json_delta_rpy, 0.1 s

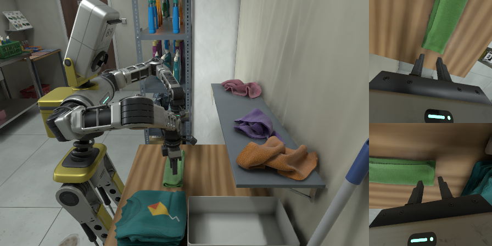R 389 -89 922, 0 0 -100, 26 -96 0, 37. L 397 158 954, 1 -9 -100, -100 -9 0, 31. Base. Camera 462 -931 1559, -3 89 -45, 100 3 -1

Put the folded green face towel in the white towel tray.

{"right": {"position": {"x": -0.5, "y": 0.2, "z": -3.5}, "rotation": {"roll": 0.7, "pitch": 0.1, "yaw": -1.3}}}
